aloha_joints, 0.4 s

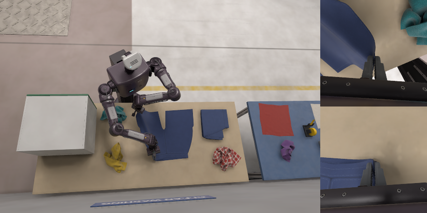R joints 81 18 -109 66 -52 -32 154, 673 -139 888, 54 -18 -82, -32 -95 0, 5. L joints 98 -2 -108 121 -70 -2 147, 246 -45 956, 0 0 -100, -90 -44 0, 4. Torso joints 800. Base. Camera 719 -334 2686, -22 27 -94, 55 83 10
[1.712, -0.034, -1.878, 2.105, -1.229, -0.041, 2.569, 0.04, 1.411, 0.312, -1.903, 1.149, -0.908, -0.550, 2.693, 0.05, 0.800, 0.000, 0.000, 0.000]

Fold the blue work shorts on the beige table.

[1.869, 0.133, -1.825, 2.234, -1.222, 0.105, 2.647, 0.03, 1.410, 0.285, -1.818, 1.120, -0.993, -0.584, 2.704, 0.04, 0.800, 0.000, 0.000, 0.000]
